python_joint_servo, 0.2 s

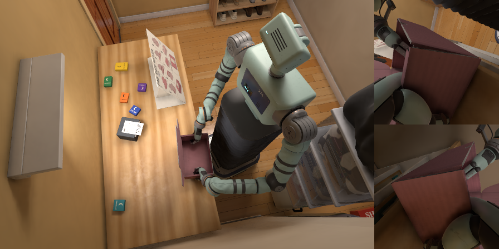R joints 1 12 -39 109 21 -68 -15, 355 -43 19, 43 -22 -88, 40 92 -3, 8, tips 10 28 104, 17 46 103, 3 50 103. L joints 15 31 -24 90 90 -74 -80, 429 167 20, 48 -10 -87, 28 96 5, 5, tips 10 -28 104, 17 -45 103, 4 -46 103. Torso joints 390. Base. Camera 539 344 1300, -14 -35 -93, -90 43 -2
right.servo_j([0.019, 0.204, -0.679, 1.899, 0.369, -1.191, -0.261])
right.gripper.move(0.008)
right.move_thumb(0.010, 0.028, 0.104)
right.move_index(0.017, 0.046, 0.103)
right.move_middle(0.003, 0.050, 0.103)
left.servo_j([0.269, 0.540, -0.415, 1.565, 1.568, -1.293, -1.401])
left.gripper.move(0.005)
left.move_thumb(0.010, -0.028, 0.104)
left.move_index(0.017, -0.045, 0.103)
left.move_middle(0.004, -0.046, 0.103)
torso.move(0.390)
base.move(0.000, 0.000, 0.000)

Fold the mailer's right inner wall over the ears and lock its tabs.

right.servo_j([0.018, 0.215, -0.689, 1.875, 0.330, -1.134, -0.275])
right.gripper.move(0.001)
right.move_thumb(0.015, 0.048, 0.095)
right.move_index(0.017, 0.039, 0.100)
right.move_middle(0.003, 0.047, 0.102)
left.servo_j([0.262, 0.521, -0.401, 1.515, 1.605, -1.274, -1.495])
left.gripper.move(0.000)
left.move_thumb(0.015, -0.046, 0.098)
left.move_index(0.017, -0.040, 0.101)
left.move_middle(0.004, -0.044, 0.103)
torso.move(0.389)
